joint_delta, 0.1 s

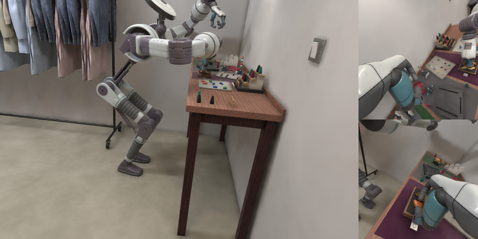R joints -49 131 92 127 115 -60 -23, 509 -20 913, -10 -1 -99, -13 99 0, 8, tips 24 37 133, 26 78 136, 9 54 91. L joints 149 75 -65 122 104 -92 28, 542 313 1194, 0 0 -100, -91 41 0, 8, tips 24 -38 133, 26 -79 135, 8 -54 93. Torso joints 271. Camera 674 -1746 1270, -16 91 -39, 97 21 9

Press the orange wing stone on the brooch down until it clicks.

R500500500500500500500499t500500500i500500499m500500501 L500500500500500500500501t500499500i500500500m500499500
